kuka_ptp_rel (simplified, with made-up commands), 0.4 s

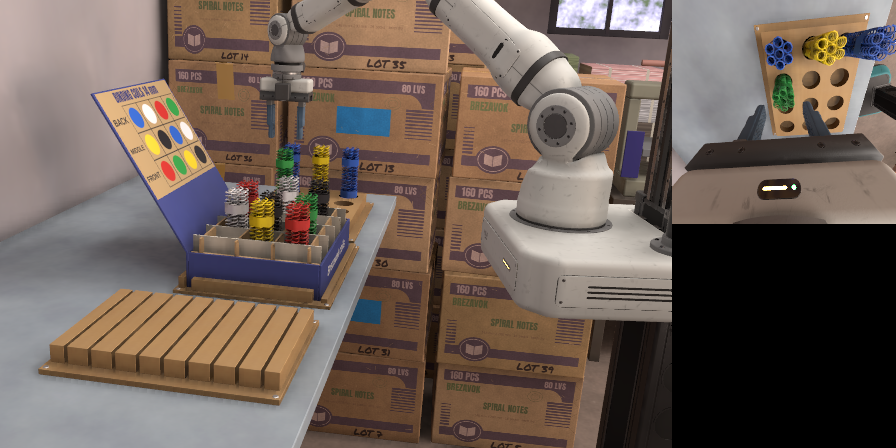R joints 44 48 67 0 65 56, 546 -465 176, 0 1 -100, -98 18 0, 53. Torso joints 544. Base. Camera 458 1178 447, -2 -96 -28, -100 1 4

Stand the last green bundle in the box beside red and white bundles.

PTP_REL {A1 0.08, A2 0.24, A3 -0.03, A4 0.01, A5 -0.19, A6 -0.08}
